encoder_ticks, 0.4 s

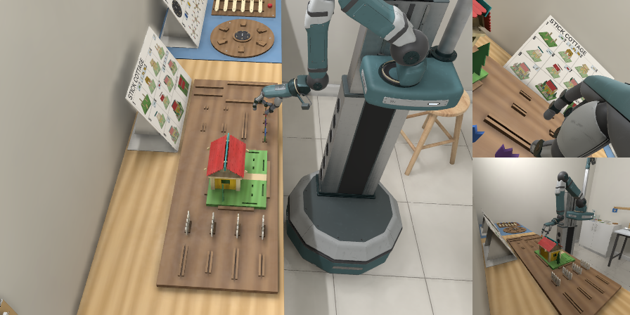R joints 94 49 140 -68 2, 45 -446 117, 0 -38 -93, -9 -92 38, 9, tips 16 27 125, 21 75 126, 5 27 92. Torso joints 723. Base. Camera 1255 -484 1258, -65 -3 -76, -6 100 1
3117,2601,3641,1277,2072,9,16,27,125,21,75,126,5,27,92,723,0,0,2048

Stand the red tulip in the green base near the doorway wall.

3165,2670,3670,1161,2047,7,15,29,124,21,75,126,5,26,89,723,0,0,2048
